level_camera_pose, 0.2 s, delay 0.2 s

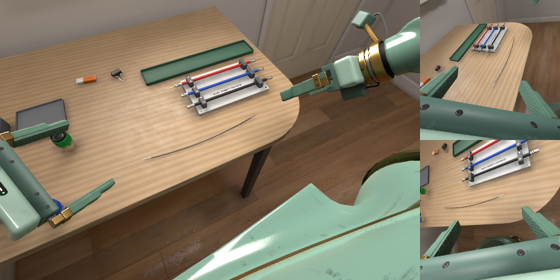R 202 335 345, -58 76 29, 77 38 52, 110. L -205 302 165, 48 46 75, 62 43 -66, 110. Camera 1300, 0 84 55, 100 0 0
R551584336442576529577538552110 L449576291548546575562543434110

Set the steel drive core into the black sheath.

R548593338460589522592539510110
